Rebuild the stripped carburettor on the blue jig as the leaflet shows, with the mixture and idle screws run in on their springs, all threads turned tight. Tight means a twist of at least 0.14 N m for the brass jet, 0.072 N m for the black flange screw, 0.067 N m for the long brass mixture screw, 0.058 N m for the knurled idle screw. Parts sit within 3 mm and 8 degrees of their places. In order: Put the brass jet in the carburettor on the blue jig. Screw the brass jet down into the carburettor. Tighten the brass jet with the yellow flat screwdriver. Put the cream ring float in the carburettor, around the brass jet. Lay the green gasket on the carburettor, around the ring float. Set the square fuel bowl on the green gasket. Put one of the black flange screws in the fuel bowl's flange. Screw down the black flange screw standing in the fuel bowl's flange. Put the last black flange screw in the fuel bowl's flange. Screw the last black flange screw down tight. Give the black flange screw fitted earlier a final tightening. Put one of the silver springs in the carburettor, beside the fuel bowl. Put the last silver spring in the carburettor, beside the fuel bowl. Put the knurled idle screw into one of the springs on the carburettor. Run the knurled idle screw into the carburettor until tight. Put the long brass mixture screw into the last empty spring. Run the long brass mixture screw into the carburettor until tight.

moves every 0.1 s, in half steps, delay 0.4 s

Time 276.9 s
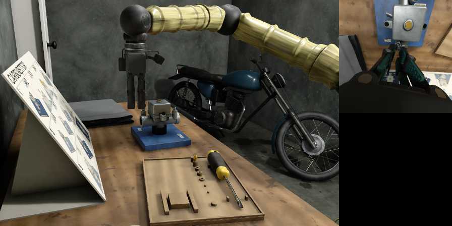C517 R474557468500600500511500401012e556496558

R507500486500420500500
R502500493500464502500
R501498498
R502498500500500500500
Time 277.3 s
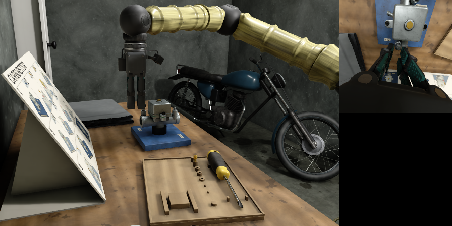C517 R474557468500600500524500403019e555497558

R500498500500502500481
R497500505500528500500
R495498512500572498500
R494498518500600498500
